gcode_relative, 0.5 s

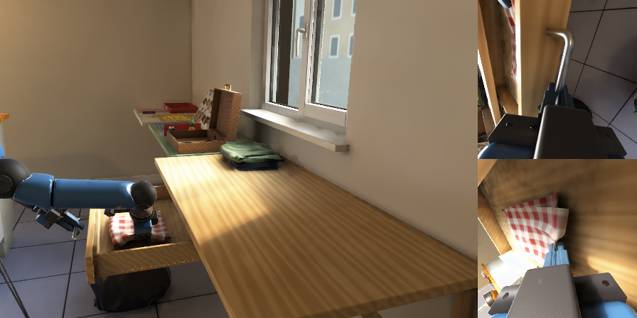R 575 -89 738, 0 61 -79, -1 -79 -61, 4. L 387 59 720, 71 0 -70, -70 1 -71, 12. Base. Camera 486 -1208 1264, 33 91 -25, 94 -34 2

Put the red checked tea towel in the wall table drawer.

T1 G91 G1 X0.2 Y-13.0 Z-2.9 A-2.2 B-0.1 C0.0 S6.4
T2 G91 G1 X0.0 Y0.0 Z0.0 A0.0 B0.0 C0.0 S10.7
